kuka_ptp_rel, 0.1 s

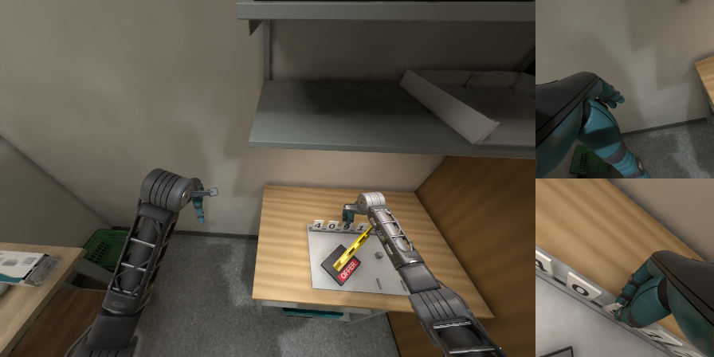R joints 25 34 -5 63 30 -72 8, 558 -512 88, -31 11 -94, 89 -31 -33, 0, tips 15 39 125, 21 53 125, 4 53 126, -13 51 123. L joints 49 9 -31 97 14 -101 32, 619 89 391, 0 0 -100, -100 0 0, 96, tips 15 12 123, 21 -106 124, 4 -106 125, -13 -107 122. Torso joints 514. Base. Camera 237 -22 859, 67 -19 -72, -28 -96 0

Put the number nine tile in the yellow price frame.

R: PTP_REL {A1 -0.15, A2 0.44, A3 0.25, A4 1.60, A5 0.19, A6 -1.42, A7 0.39}
R: SET_ring({ring_x 0.5, ring_y -1.9, ring_z -1.1})
